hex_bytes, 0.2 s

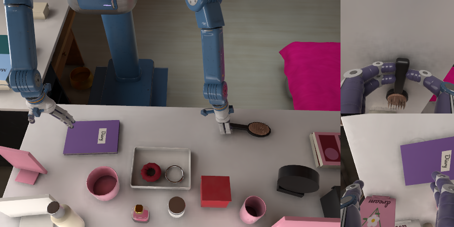R -445 907 570, -1 100 0, 100 1 -7, 126, tips 0 -75 146, 12 74 147, -12 74 147. L 232 1026 616, 33 94 -8, 15 3 99, 16, tips 0 23 130, 12 -9 131, -12 -10 131. Camera 1034, -1 83 55, 100 1 0

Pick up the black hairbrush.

8008008008008008000008008008008008008008008008007F978167B81D8037ECFEA800800800800800800800800800
